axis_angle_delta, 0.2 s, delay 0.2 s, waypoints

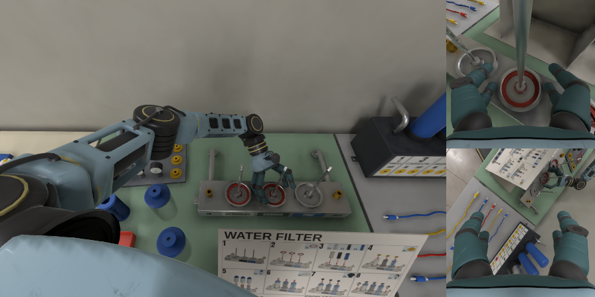R 375 -436 1254, 12 47 -88, 34 81 48, 112, tips 19 -66 131, 19 66 131, -19 66 131, -19 -66 131. L 435 -8 894, -48 -66 -58, -81 59 0, 87, tips 19 51 131, 19 -51 131, -19 -51 131, -19 51 131. Base. Head 25 54. Camera 120 28 1502, 53 25 -81, 42 -91 0

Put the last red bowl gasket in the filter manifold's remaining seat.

right position: 0.0 0.0 0.0; rotation: -0.67 0.10 0.74 0.6; middle: 0.0 0.0 0.0
left position: 0.0 -0.1 2.7; gripper: 8.6; thumb: 0.0 0.0 0.0; index: 0.0 0.0 0.0; middle: 0.0 0.0 0.0; ring: 0.0 0.0 0.0
base: 0.0 0.0 0.0
head: -0.5 -0.2
